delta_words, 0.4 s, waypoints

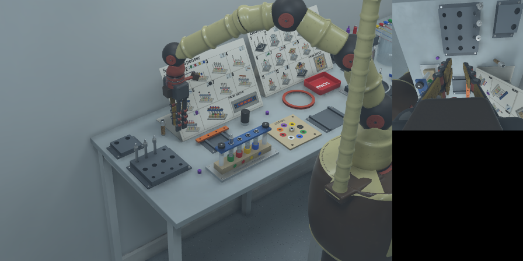R -74 1277 1784, 2 100 0, -59 1 81, 28. Base. Camera 1460, 0 59 81, 100 1 0

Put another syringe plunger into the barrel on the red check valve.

R left 85 down 29 away 16 tipleft 1 B500500500
